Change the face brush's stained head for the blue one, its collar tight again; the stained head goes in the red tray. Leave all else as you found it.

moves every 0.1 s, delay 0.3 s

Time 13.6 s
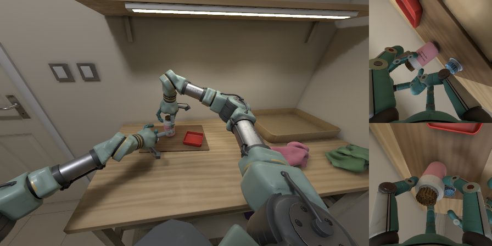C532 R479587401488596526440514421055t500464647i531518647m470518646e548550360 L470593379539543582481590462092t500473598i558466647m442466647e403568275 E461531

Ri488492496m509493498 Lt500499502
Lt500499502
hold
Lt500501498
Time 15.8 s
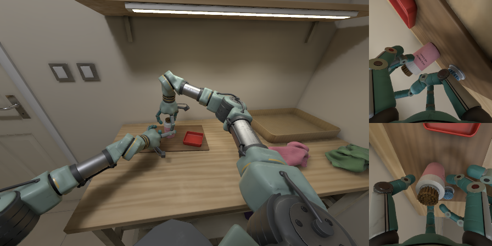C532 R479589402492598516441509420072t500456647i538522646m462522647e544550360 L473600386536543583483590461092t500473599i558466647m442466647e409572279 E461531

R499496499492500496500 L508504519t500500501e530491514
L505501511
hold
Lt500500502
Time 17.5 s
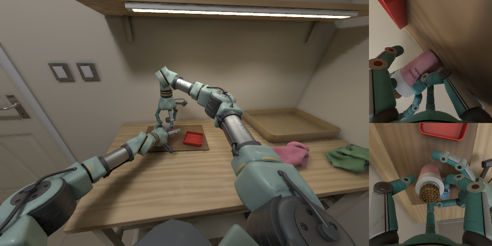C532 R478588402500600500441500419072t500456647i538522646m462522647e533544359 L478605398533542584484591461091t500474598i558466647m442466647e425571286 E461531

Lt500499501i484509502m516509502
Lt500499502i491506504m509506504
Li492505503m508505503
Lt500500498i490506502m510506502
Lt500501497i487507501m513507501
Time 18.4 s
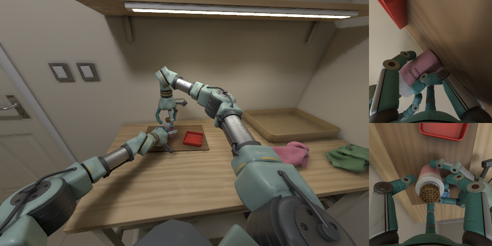C532 R478588402500600500441500419072t500456647i538522646m462522647e533544359 L478605398533542584484591461058t500472599i536480651m464479651e425571286 E461531

Lt500500501i486505498m515506498
Lm515505498
Lt500499502
hold
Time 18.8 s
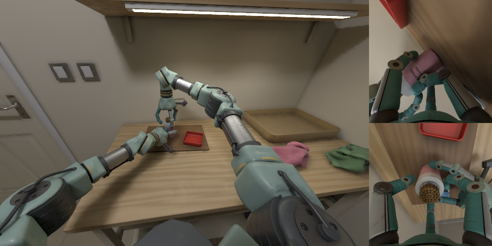C531 R478588402500600500441500419072t500456647i538522646m462522647e533544359 L478605398533542584484591461054t500473598i534482653m465482653e425571286 E461531

Rt500509500i493496500m507496500
Rt500504499i496497499m504497499
R501499499t500514497i483490496m517490495
Rt500501500i496497500m504497500
Rt500499500i497498501m503498501
Rt500510498i489493498m511494498
R500499498500488500500t500523492i474485488m526485488
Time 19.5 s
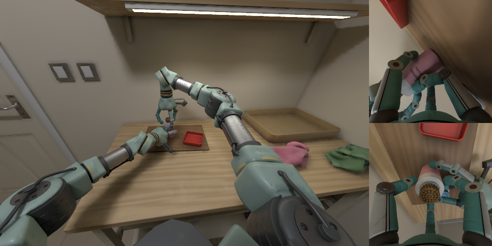C531 R478588402500600500441500419058t500462646i532519645m469518646e533544359 L478605398533542585484591461055t500472600i534482653m465482653e425571286 E461531

R500499499500466500500t500532487i464479479m536479478
R500498498500444500500t500529488i466480480m534481480
R500498498500432500500t500526490i469481483m532482483
R500498498500428500500t500524490i470482484m530483484
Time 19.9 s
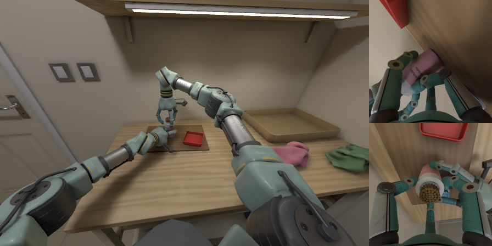C531 R479588402500600500443500418053t500464646i529517646m471517646e533544359 L478605398533542585484591461055t500472600i534482653m465482653e425571287 E461531

R500498498500427500500t500524491i471483485m529484485
R500498498500427500500t500523492i472483486
R500498498500427500500m529484486
R499498498500427501500m528484486
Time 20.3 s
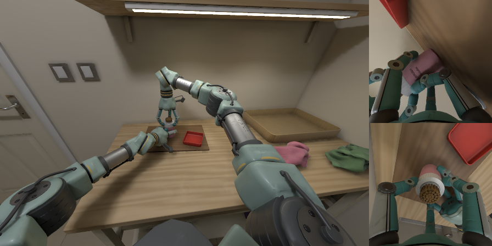C531 R479588402500600500507500400052t500465646i529517646m471516646e533541359 L478605398533542585484591461055t500472600i534482653m465482653e425571286 E461531

R499498498500427501500t500522492i472484486
R499498498500427500500
R499498498500427500500
R499498498500427500500
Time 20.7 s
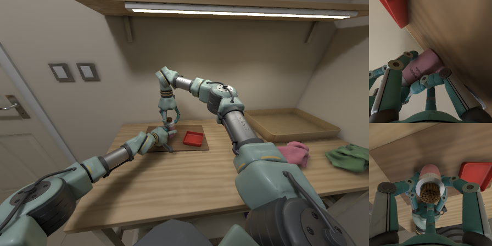C531 R479588402501600500579500438052t500465646i529517646m471517646e534538358 L477605398533542585484591461055t500472600i534482653m465482653e425571286 E461531

R499498498500427500500e496499499
R500498498500427500500
R500498497499427500500 L501501497499500500500
R500498497499427500500
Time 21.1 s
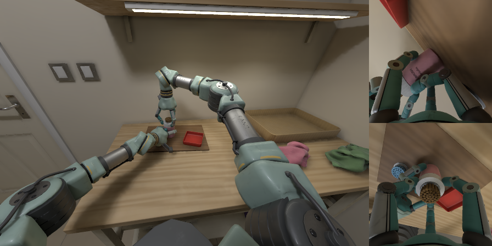C531 R479588402500600500599500517052t500465645i529518646m471517646e533535358 L477605398533542585484591461055t500472600i534482653m465482653e425571286 E461531

R499498497499427500500
R500498497500439500500
R500498497500461500500m528485486
L501501498
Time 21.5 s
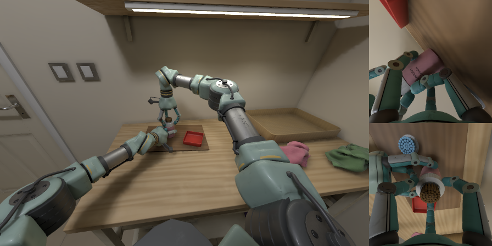C532 R479587402500600500554500584052t500465645i529518646m471517646e533534357 L477604398533542585484591461055t500472600i534482653m465482653e425571286 E461531

hold
hold
hold
Rt500511497i485491495m515492495
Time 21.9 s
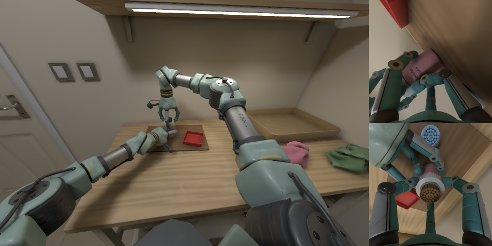C532 R479587402500600501502499600052t500465645i529518646m471517646e534533357 L477604398533542584484591461055t500472600i534482653m465482653e425570286 E461531

Rt500500499i499500500m501500500
Rt500498500i501501500m499501500
Rt500497500i502501500m498501500
Rt500497500i502500500m498501500
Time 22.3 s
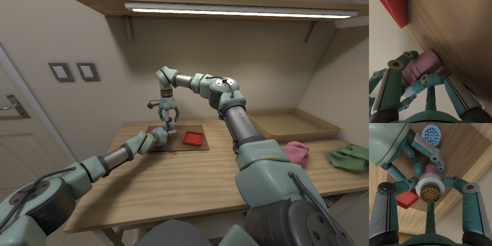C532 R479587402500600501501499600053t500465646i529518646m471517646e534533357 L477604398533542584484591461055t500472600i534482653m465482653e425570286 E461531

Rt500498500i502500500m499500500
hold
hold
R500499499500513500500
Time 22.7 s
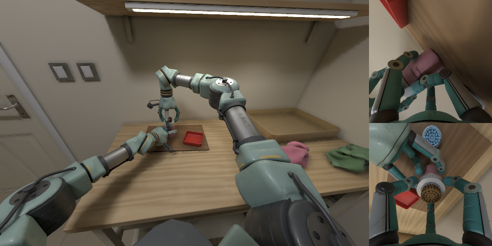C531 R479587402500600500501500600059t500462645i532520646m468520646e534533357 L477604398533542584484591461055t500472600i534482653m465482653e425570287 E461531

R500499499500534500500
R500499499500555500500i501500500m499500500
R500499499500566500500t500499501m498501500
R500498499500570500500i502500500
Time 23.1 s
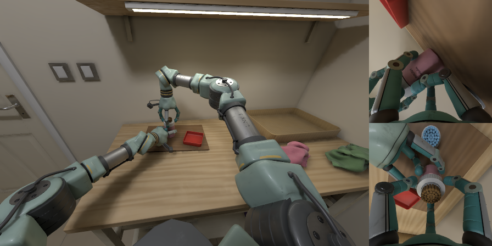C531 R479587402500600500508500600060t500462645i533520646m467519646e534533357 L477604398533542584484591461055t500472600i534482653m465482653e425570287 E461531

R501499498500571500500t500499501
R501499498500572500500t500499500
R500499498501572500500t500499500e497510503
R500498499501572500500
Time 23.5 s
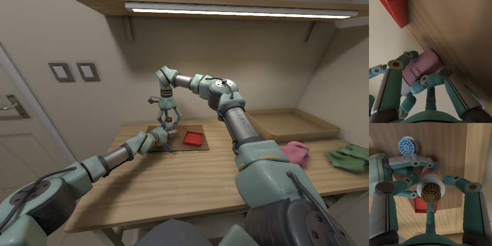C531 R479587402500600500572500569063t500461646i534520646m466520646e533534357 L478604398533542584484591461055t500472600i534482653m465482653e425570287 E461531

R500498498500571500500
R500499498500571500500
R500499498500571500500
R500499498500572500500
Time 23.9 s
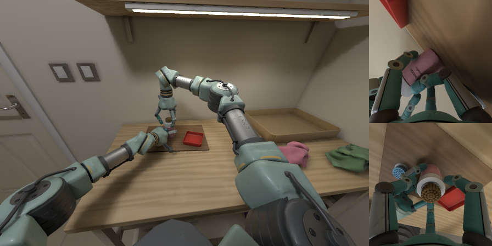C531 R479587402500600500600500494064t500460646i534520646m466520646e534537358 L478605398533542584484591461055t500472600i534482653m465482653e425571287 E461531

R500499499500572500500
R500498499500572500500
R500499498500571500500
R500499498500571500500
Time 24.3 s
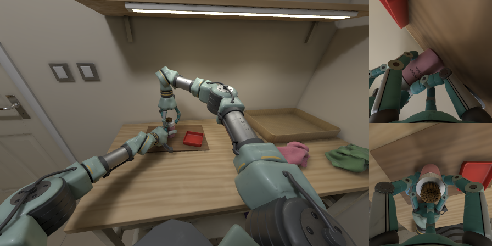C531 R479587402500600500564500423064t500460646i534520646m466520646e534539358 L478605398533542584484591461055t500472600i534482653m465482653e425571287 E461531

R500499498500571499500e494513501
R500498498500572500500
R500499498500572500500
R500499499500571500500
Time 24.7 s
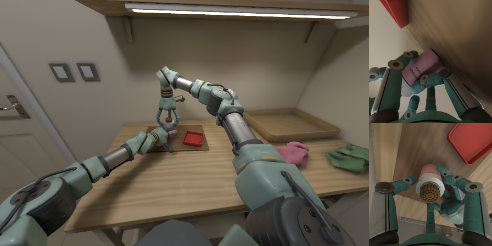C531 R479587402500600500488500401064t500460646i534520646m466520646e534541359 L478605398533542584484591461055t500472600i534482653m465482653e425571287 E461531

R500499499500571500500
R500499498500571500500e494503501
R500498498500572500500
R500498498500559500500e497498499
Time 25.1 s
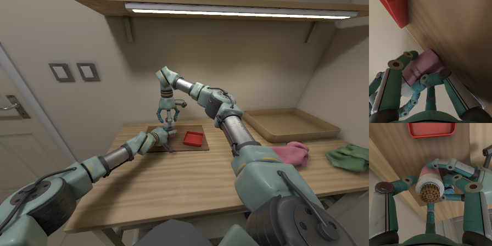C531 R479587402500600500419500441064t500460646i534520646m466520646e533545359 L478605398533542584484591461055t500472600i534482653m465482653e425571287 E461531

R500498499500538500500
hold
hold
hold
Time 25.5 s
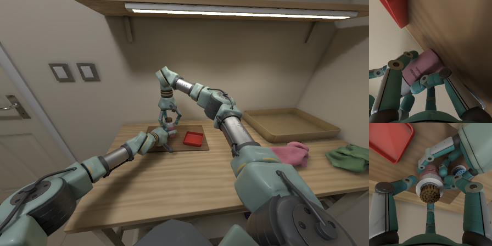C531 R479587402500600500401500513064t500460646i534520646m466520646e533546360 L478605398533542584484591461055t500472600i534482653m465482653e425571287 E461531

R500499498
Rt500504500i497498500m503498500
Ri496498500m504498500
Rt500504500m504498500
Rt500504500i496498500m504498500
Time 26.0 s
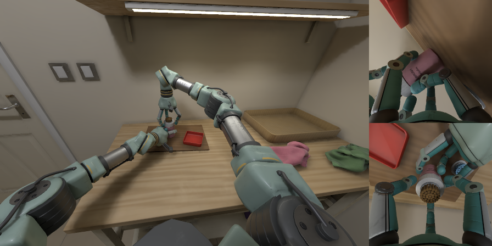C531 R479587402500600500402500522064t500460646i534520646m466520646e533545359 L478605398533542584484591461055t500472600i534482653m465482653e425570287 E461531

Rt500501500i500500501m500499500
Rt500512497i486492496m515491496
Rt500523492i473484487m528483487
Rt500529488i466480481m535479481
R500498498500496500500t500526489i470483484m532481483
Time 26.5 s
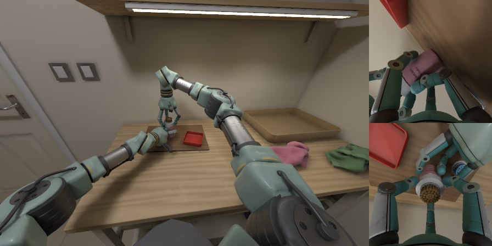C531 R479587402500600500402500522056t500464647i531518647m468519647e533545359 L478604398533542584484591461055t500472600i534482653m465482653e425570287 E461531

R500498498500477500500t500523491i473485487m529483486
R500498498500454500500t500521492i476486488m527484487
R500498498500436500500t500520493i477486489m525484488
R500498498500429500500t500519493i477487490m525485489
R500498498500428500500i478487490m524485489
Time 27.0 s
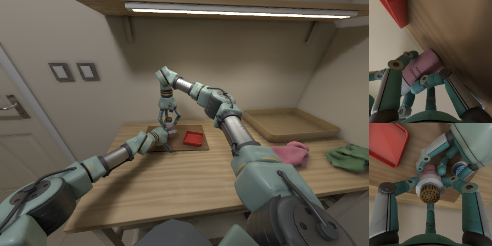C531 R479587402500600500401500516052t500466646i528517646m470518646e533545359 L478605398533542584484591461055t500472600i534482653m465482653e425570287 E461531

R500498498500427500500
R500498499500427500500
R499498498500427500500
R499498498500427500500
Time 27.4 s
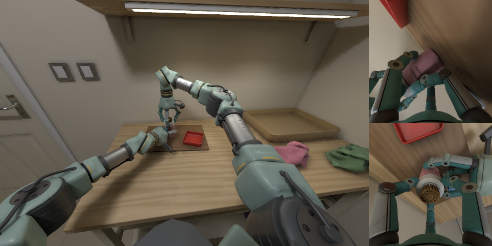C531 R479587402500600500417500444052t500465646i528516646m470518646e533542359 L477604398533542584484591461055t500472600i534482653m465482653e425570287 E461531

R499498498500427500500
R499498498500427500500
R499498498500427500500
R499498498500427500500
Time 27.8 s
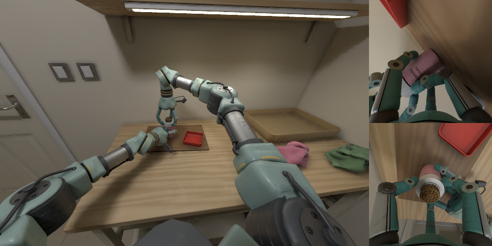C531 R479587402500600500486500401052t500465646i528516646m470517646e534539358 L477604398533542584484591461055t500472600i534482653m465482653e425570287 E461531

R500498498500427500500
R500498498500427500500
R500498497500427500500
R500498497500427500500
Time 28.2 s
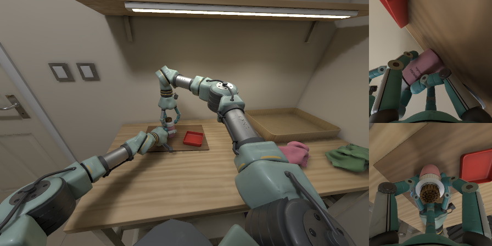C531 R479587402500600500556500417052t500465646i529516646m470518646e533536358 L477604398533542584484591461055t500472600i534482653m465482653e425570286 E461531

R500498497500427500500
R500498497499427500500
R500498497499427500500i476488490m524484489
R500498497499427500500
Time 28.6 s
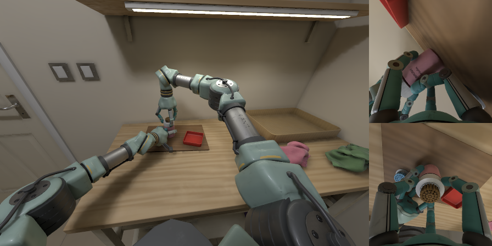C532 R479587402500600501600500496052t500465646i529516646m471518646e534534357 L477604398533542584484591461055t500472600i534482653m465482653e425570286 E461531

R500498497500431500500
R500498497500450500500
hold
hold
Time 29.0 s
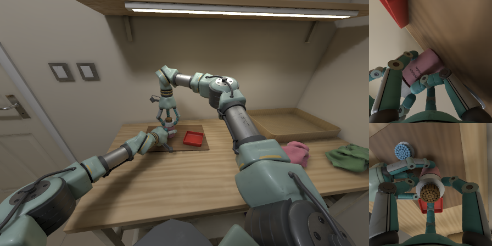C532 R479587402500600500570500571052t500466646i529517646m470518646e533532356 L478604398533542584484591461055t500472600i534482653m465482653e425570286 E461531

R500498498500498500500
hold
hold
Rt500510497i488493496m513491495
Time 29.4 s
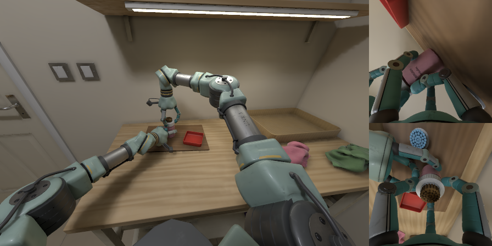C532 R479587402500600500533500594052t500466646i528517646m470518646e533531356 L478604398533542584484591461055t500472600i534482653m465482653e425570286 E461531

Rt500501500i499500500m501500500
Rt500498500i501501500m499501500
Rt500497500i502501500m498501500
Rt500496500i503501500m497501500
hold
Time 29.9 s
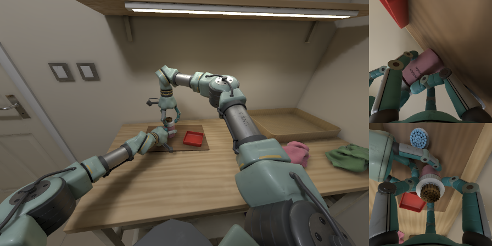C532 R479587402500600500533500594055t500465646i529518646m469519646e533531356 L478605398533542584484591461055t500472600i534482653m465482653e425570286 E461531

Rt500499500
Ri502501500
R500499498500512500500t500499500i502501500m499500500e496507502
R500499498500533500500
R501499498500554500500
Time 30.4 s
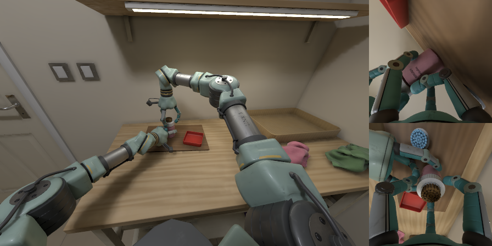C531 R479587402500600500533500594061t500461646i532519646m466520646e533531356 L478605398533542584484591461055t500472600i534482653m465482653e425570287 E461531

R501499499500566500500
R501499499500570500500i501500500
R500498499500571500500
R500499498500571500500
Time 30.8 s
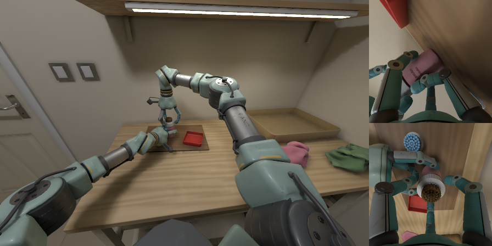C531 R479587402500600500558500581063t500460646i534520646m466520646e533532357 L478605398533542584484591461055t500472600i534482653m465482653e425570287 E461531

R500499498500571500500
R500499498500571500500
R500498499500571500500
R500498498500570500500
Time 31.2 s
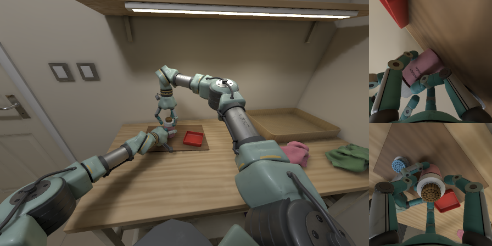C531 R479586402500600500599500514064t500460646i535520646m466520646e533534357 L478605398533542584484591461055t500472600i534482653m465482653e425570287 E461531

R500499498500570500500
R500499498500570500500
R500499498500571499500
R500498499500571499500
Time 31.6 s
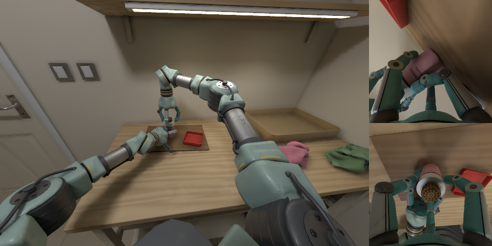C531 R479586402500600500579500438064t500460646i535520646m466520646e533535358 L478605398533542584484591461055t500472600i534482653m465482653e425570287 E461531

R500498499500571500500e496512502
R500499498500571500500
R500499498500571500500
R500499498500571500500
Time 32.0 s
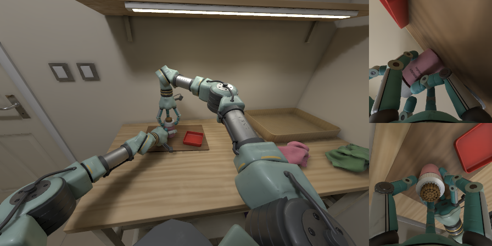C531 R479587402500600500510500400064t500460646i535520646m466520646e533537358 L478605398533542584484591461055t500472600i534482653m465482653e425570287 E461531

R500498498500570500500
R500499498500570500500
R500499499500570499500
R500499499500559500500
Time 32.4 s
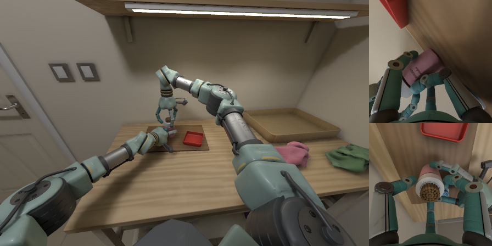C531 R479587402500600500434500425064t500460646i535520646m466520646e533541359 L478605398533542584484591461055t500472600i534482653m465482653e425571287 E461531

R500499498500537500500
R500499498500517500500
hold
hold
